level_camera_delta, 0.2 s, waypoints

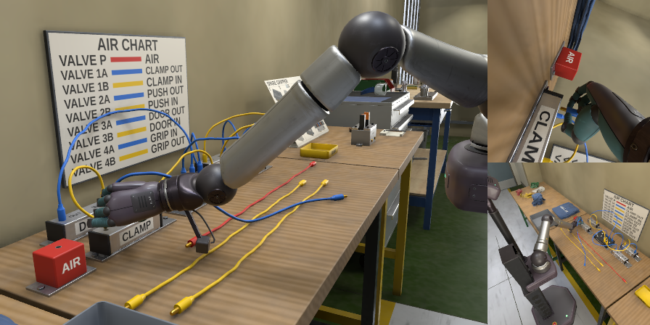R -276 299 781, -74 34 58, -64 -10 -76, 3, tips 17 34 106, 19 58 109, 7 46 62, -10 44 55, -22 42 51. Base. Camera 366, 0 24 97, 100 2 0

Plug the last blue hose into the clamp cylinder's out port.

R500503501500500500497t501510497i501491495m500500500r499500500l500500500
